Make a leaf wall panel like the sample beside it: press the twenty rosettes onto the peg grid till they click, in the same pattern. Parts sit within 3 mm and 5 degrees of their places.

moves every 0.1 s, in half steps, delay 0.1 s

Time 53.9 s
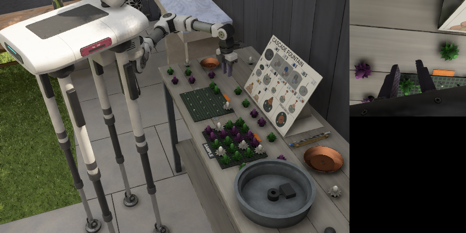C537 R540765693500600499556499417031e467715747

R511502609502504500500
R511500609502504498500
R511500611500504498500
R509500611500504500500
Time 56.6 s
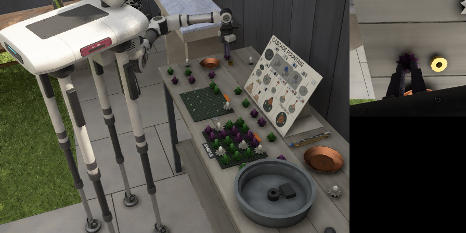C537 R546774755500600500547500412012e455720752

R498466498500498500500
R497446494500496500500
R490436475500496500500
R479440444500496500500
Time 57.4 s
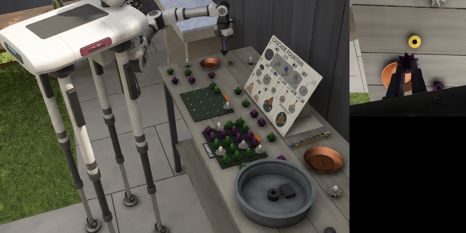C537 R539758736500600501552501415012e450713753

R459500392498494500500
R459500392498494502500
R459502390498494502500
R459502390498494500500
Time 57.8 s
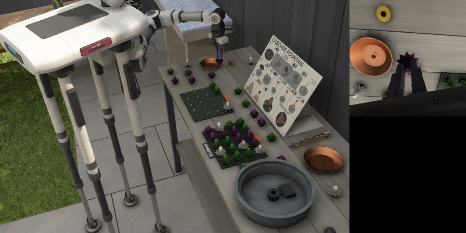C537 R530758713500600500555500417012e450711753

R459500390500494500500
R461500392500496502500
R461500392498496502500
R461500392498494500500
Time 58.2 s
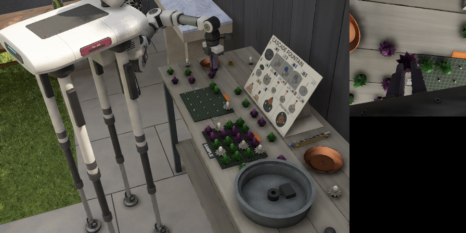C537 R522758690500600501558501419012e456709750

R461504394498494500500
R462512403500496502500
R470526423500496502500
R482540452498496500500
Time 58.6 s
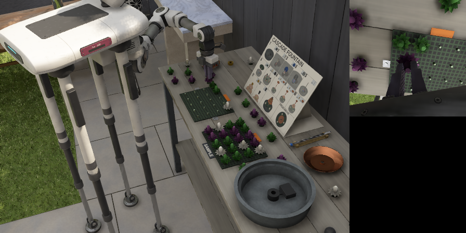C537 R514760669500600501562501421012e467706745

R492544477
R499534494
R500518500
R500506500
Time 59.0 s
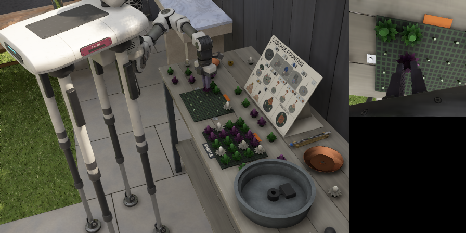C537 R512768665500600500563500422012e469709745

hold
hold
hold
R502504504500492500500
R502508504500486500500
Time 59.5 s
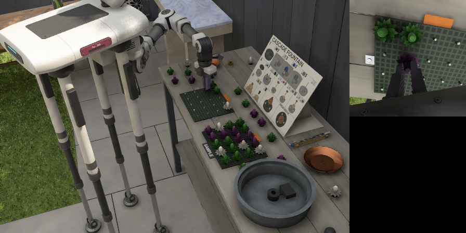C537 R512768665500600500563500422012e469709745

R502514502500490500500
R500522500500496500500
R500526500
R500524500
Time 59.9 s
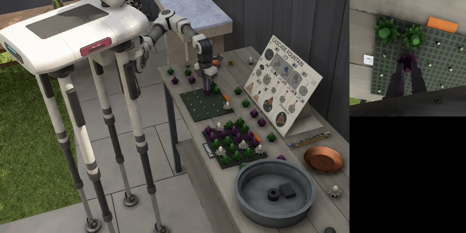C537 R513772665500600500568500427013e469710745

R500518500
R500518502
hold
hold
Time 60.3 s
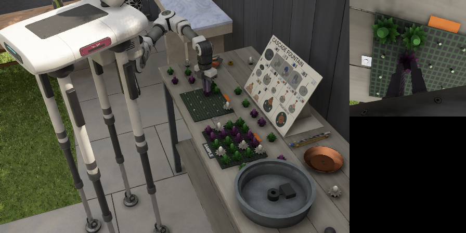C537 R512773665501600500568499427013e469711745

R502508502502500502518
R502504502
R502502502500500500500
R502500502
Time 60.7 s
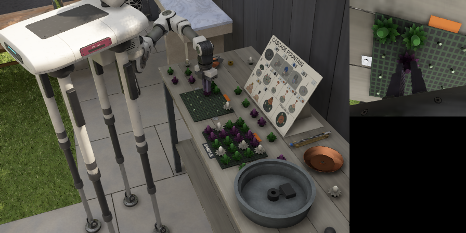C537 R513773665500600500568500427016e469711745

hold
R498494500
R500488500
R502480502
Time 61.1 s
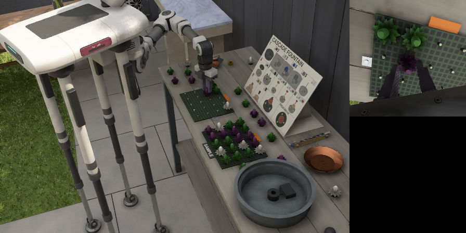C537 R512772665500600500568500427031e469710745

R513472513
R526468528500502500500
R546476550500504500500
R561490567500504500500
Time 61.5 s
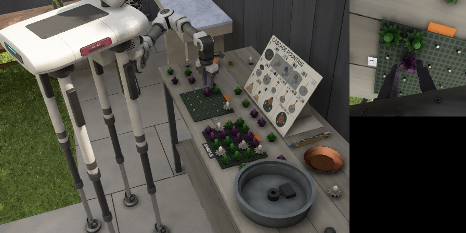C537 R516766669500600500567500426031e466708746

R570498578500504500500
R572500580500504500500
R574500580502504498500
R574502580502504498500
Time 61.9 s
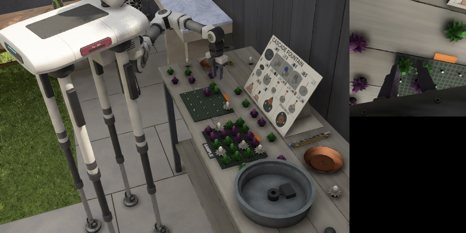C537 R531765686499600499565500424031e464710747

R572502578
R572502578500504500500
R574500580
R574500580502504498500
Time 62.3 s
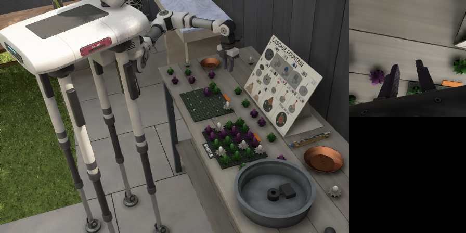C537 R546766702499600499563500422031e467712746

R574500580502504498500
R574500578500506498500
R574500578
R572502578502504498500
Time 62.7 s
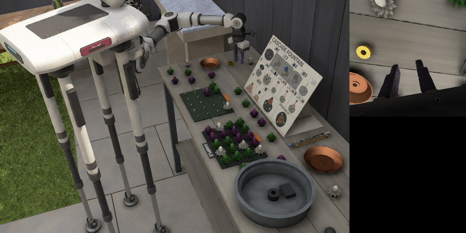C537 R561765719499600499560500420031e475713742

R568506574502504498500
R561514565502504498500
R544528546
R526538524502502498500
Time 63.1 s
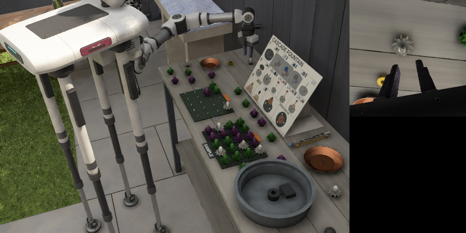C537 R575768734500600500558500419031e485715735

R511534509
R504522502
R500510500500500500500
hold
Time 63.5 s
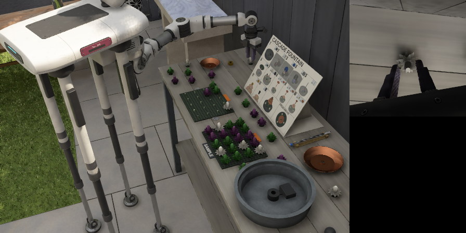C537 R577774736500600500558500418031e486718734

hold
hold
R500500500500500500470
hold
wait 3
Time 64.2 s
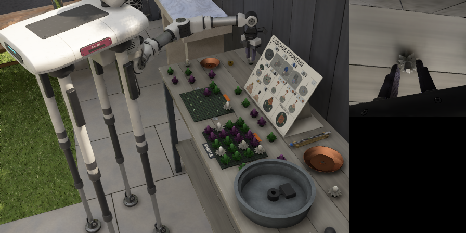C537 R577774736500600500557500418024e486718734

hold
hold
hold
R500496500
R500486500
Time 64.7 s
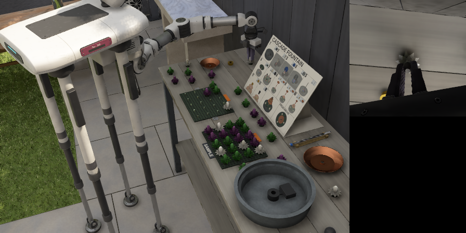C537 R577774736500600500557500418012e486718734

R500464498
R497442494
R484434475500498500500
R466442445
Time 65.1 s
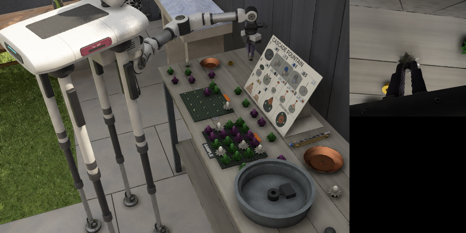C537 R575763734500600500558500419012e485713735

R452460420500498500500
R444482405
R440496399498498502500e470502522
R438502397498498502500e477502516
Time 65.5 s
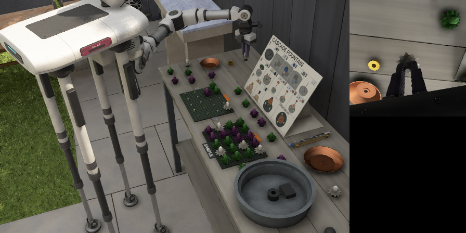C537 R564758715501600501559500419012e477709740

R438502397e483498511
R438500399498498502500
R440500399
R440500399
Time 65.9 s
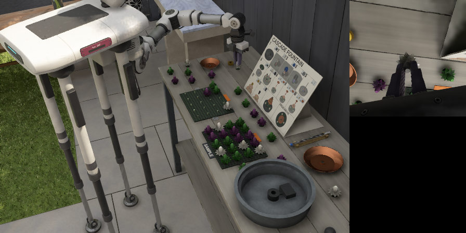C537 R552758694500600500560500420012e474708742

R440500397500498500500
R438500397
R438500399498498502500
R440500399498498502500
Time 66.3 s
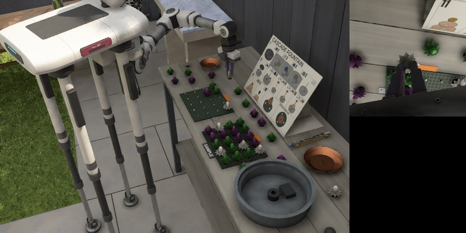C537 R539758673500600501561500421012e477706739

R442500399
R440500399500498502500
R442504403
R443512409
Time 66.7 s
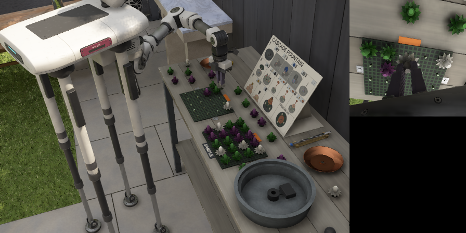C537 R526758652500600501562501422012e485703732

R454524428498498500500
R472540454
R488544477
R497536492
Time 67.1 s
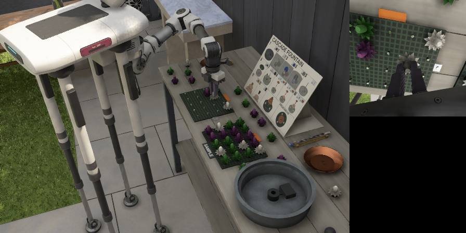C537 R520766641500600500563500422012e491704727

R500520500
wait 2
R500500500
hold
R500502500
R498508502
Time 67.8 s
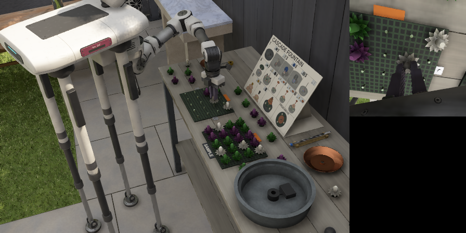C537 R520768641500600500563500422012e491705727

R498514502
R500520500
R500524500
R500524500
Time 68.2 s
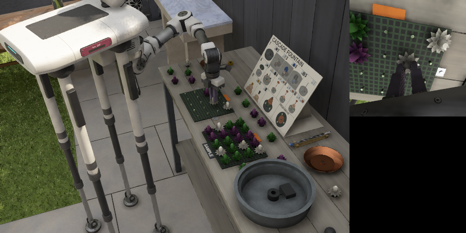C537 R519772641500600500563500422013e491707727

R500518500
R500518500
hold
R500516502
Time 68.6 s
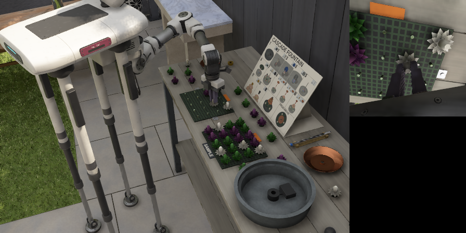C537 R519773641501600500563499422013e491707727

hold
R500512502500500502518
R500506502
R500502502
R500500502
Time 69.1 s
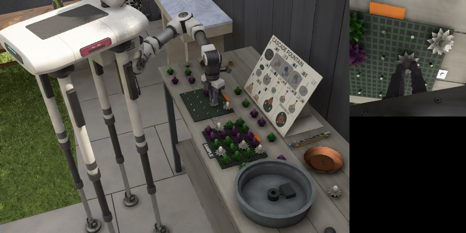C537 R519773641500600500563500422019e491708727

hold
R502496500
R502492500
R500484500
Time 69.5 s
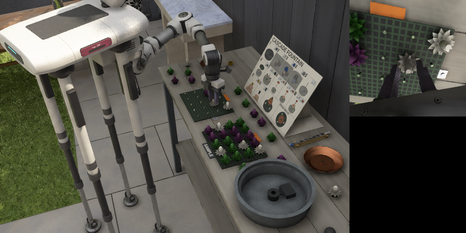C537 R519773641500600500563500422031e491707727

R503476508
R510470525500498498500
R522472550498496498500
R532482575498496498500
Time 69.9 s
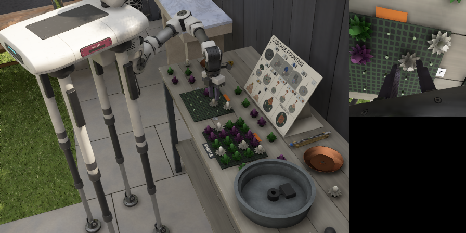C537 R521767645501600500564499423031e487705731

R541492592498496498500
R546498596498494498500
R550500594498494498500
R555500593498496498500
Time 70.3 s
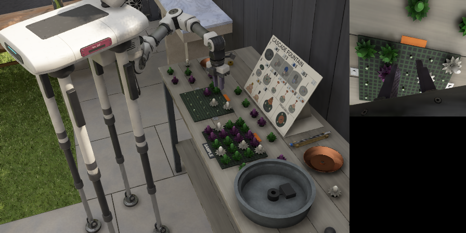C537 R530765664502600498567497425031e475707740

R559500591498496496500
R563500588498496496500
R567502584498494498500
R572502580498494498500
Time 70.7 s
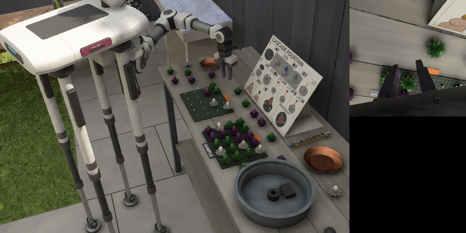C537 R542765683504600496569494427031e471710744

R578500573498496496500
R585500567498496496500
R592500558500494496500
R596500550500494498500
